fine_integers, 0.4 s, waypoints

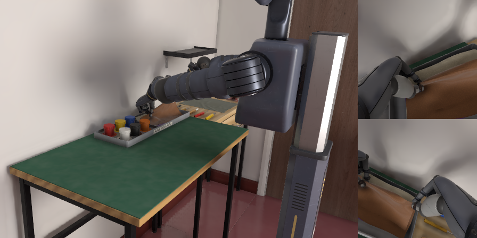R 623 -372 115, 15 24 -96, 99 -1 15, 0, tips 14 41 124, 17 51 126, 7 45 63, -10 43 56, -22 42 51. L 659 -201 42, 1 -34 -94, -100 1 -1, 0, tips 15 -37 125, 17 -51 126, 6 -45 63, -10 -43 56, -22 -42 51. Base. Camera -226 1129 541, 45 -84 -31, -87 -49 5
62281,-37205,11466,-21461,-21668,-4226,0,1415,4109,12434,1707,5133,12558,663,4480,6279,-976,4259,5574,-2186,4166,5090,65927,-20054,4227,20284,-20484,3710,0,1457,-3748,12531,1698,-5121,12553,640,-4492,6275,-1025,-4317,5603,-2205,-4205,5102,0,0,0

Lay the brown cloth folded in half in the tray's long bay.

62195,-37238,11543,-21466,-21666,-4232,0,1883,6990,11018,2221,2316,11005,664,4457,6253,-1064,4219,5590,-2144,4153,5134,65929,-19962,4645,20311,-20544,3794,0,1695,-5959,11660,2033,-3134,11637,641,-4493,6265,-1061,-4273,5563,-2140,-4116,5155,-2,0,-1
